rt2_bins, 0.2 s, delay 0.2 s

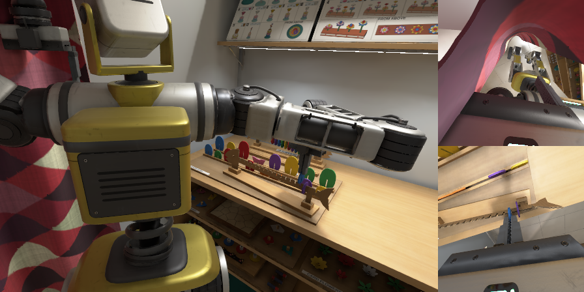R 178 -495 152, 0 0 -100, -84 -54 0, 3. L 186 212 433, 0 0 -100, 0 -100 0, 110. Base. Camera -441 -54 520, 90 -21 -38, -21 -98 3

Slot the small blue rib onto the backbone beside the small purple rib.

0 128 128 118 128 128 128 255 128 128 128 128 128 128 0 128 128 128
